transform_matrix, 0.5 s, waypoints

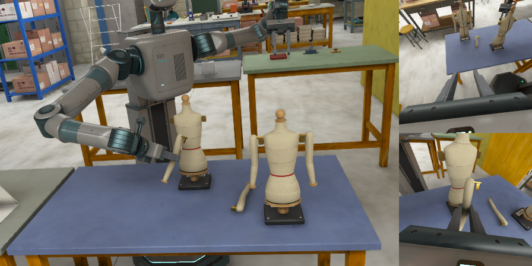R 524 -306 185, -17 80 -57, 98 20 -1, 21. L 438 403 431, 44 -50 -74, -75 -66 0, 49. Base. Camera 1615 -989 759, -75 56 -36, 62 77 -10
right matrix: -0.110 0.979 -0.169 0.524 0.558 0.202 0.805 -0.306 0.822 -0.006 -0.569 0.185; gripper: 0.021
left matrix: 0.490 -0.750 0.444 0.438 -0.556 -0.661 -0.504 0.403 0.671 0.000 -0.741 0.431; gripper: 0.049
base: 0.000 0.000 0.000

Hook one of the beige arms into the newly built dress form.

right matrix: -0.054 0.764 -0.643 0.422 0.069 0.645 0.761 -0.289 0.996 -0.003 -0.087 0.231; gripper: 0.000
left matrix: 0.491 -0.750 0.444 0.438 -0.555 -0.662 -0.504 0.404 0.671 0.001 -0.741 0.431
